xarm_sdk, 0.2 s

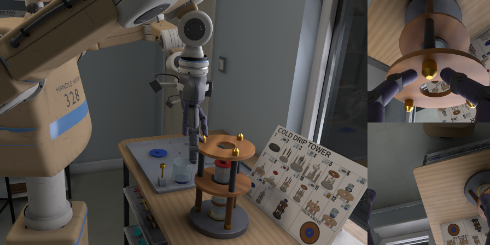R 365 -184 410, 0 0 -100, 0 100 0, 126, tips 0 -74 146, 0 74 147. L 451 139 302, 35 -21 -91, 48 88 -2, 28, tips 0 23 146, 0 -22 147. Base. Camera 274 -857 687, 11 94 -33, 99 -10 5
right.set_servo_cartesian([365.4, -184.4, 410.4, 180.0, -0.1, 180.0])
right.set_gripper_position(850)
right.move_thumb(0.0, -74.4, 146.1)
right.move_index(0.0, 73.7, 146.7)
left.set_servo_cartesian([450.6, 138.5, 301.7, -178.7, 24.2, 151.8])
left.set_gripper_position(189)
left.move_thumb(0.0, 22.7, 146.0)
left.move_index(0.0, -21.9, 146.6)
base.move(0.0, 0.0, 0.0)

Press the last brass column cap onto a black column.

right.set_servo_cartesian([365.7, -184.3, 410.2, 180.0, -0.1, 180.0])
right.move_index(0.0, 73.6, 146.8)
left.set_servo_cartesian([451.3, 139.0, 297.2, -178.6, 24.2, 151.9])
left.set_gripper_position(128)
left.move_thumb(0.0, 15.7, 146.0)
left.move_index(0.0, -14.9, 146.5)
